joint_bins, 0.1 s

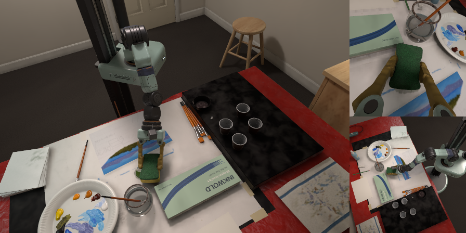R joints 54 56 92 -121 20 -40, 293 -424 41, 16 -70 -69, -97 -23 0, 47. Torso joints 631. Camera 543 -750 721, -27 61 -75, 94 33 -7

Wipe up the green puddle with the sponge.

128 132 128 121 130 135 117 128
